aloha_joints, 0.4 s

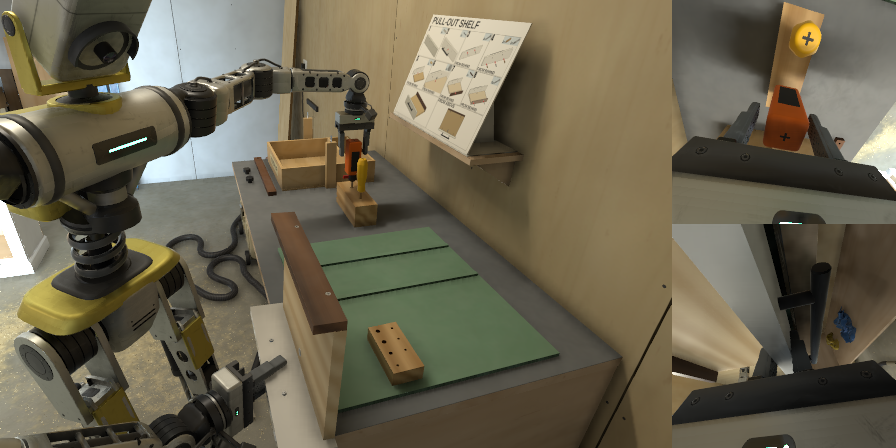R joints 36 40 -94 90 33 31 99, 364 4 841, 32 94 -5, -4 -4 -100, 18. L joints 79 102 -83 61 94 -87 -90, 216 720 1010, 0 0 -100, -76 -65 0, 66. Torso joints 467. Base. Camera 665 -452 1431, -35 81 -48, 91 40 2
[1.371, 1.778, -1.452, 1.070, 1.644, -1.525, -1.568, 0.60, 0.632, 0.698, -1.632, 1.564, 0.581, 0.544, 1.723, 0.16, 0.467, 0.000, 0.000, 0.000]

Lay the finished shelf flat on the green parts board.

[1.402, 1.908, -1.248, 1.256, 1.574, -1.745, -1.503, 0.60, 0.638, 0.700, -1.492, 1.865, 0.723, 0.044, 1.697, 0.00, 0.468, 0.000, 0.000, 0.000]
